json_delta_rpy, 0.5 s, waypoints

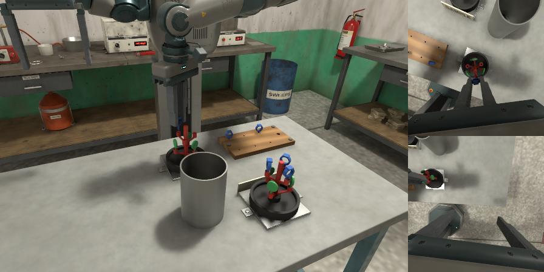R 471 -441 298, 0 0 -100, 0 -100 0, 128. L 556 -164 140, 0 0 -100, 58 -81 0, 23. Base. Camera 1206 -316 480, -81 29 -51, 32 95 2

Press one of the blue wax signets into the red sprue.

{"right": {"position": {"x": 0.1, "y": -0.1, "z": -0.1}, "rotation": {"roll": 0.0, "pitch": -0.1, "yaw": 0.0}}, "left": {"position": {"x": -0.5, "y": -1.5, "z": -6.8}, "rotation": {"roll": 0.1, "pitch": 0.1, "yaw": -0.1}, "grip": 0.01}, "base": {"forward": 0.0, "left": -0.2, "turn_left": 0.0}}
